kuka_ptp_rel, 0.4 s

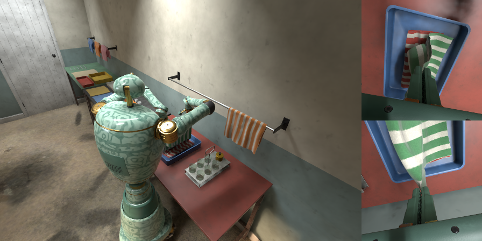R joints 106 29 -117 87 -110 82 -121, 539 -180 226, 12 -6 -99, 44 90 0, 2. L joints 111 -2 -111 111 -111 75 65, 320 -67 231, 12 -6 -99, 43 90 0, 2. Torso joints 400. Base. Camera -661 -631 1084, 76 34 -55, 42 -91 2

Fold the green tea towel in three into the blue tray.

R: PTP_REL {A1 -0.73, A2 1.86, A3 -0.62, A4 1.75, A5 -1.01, A6 -1.34, A7 0.84}
R: GRIP(5.5)
L: PTP_REL {A1 -1.39, A2 -2.33, A3 -0.54, A4 -1.52, A5 -1.04, A6 -0.31, A7 1.39}
L: GRIP(0.0)
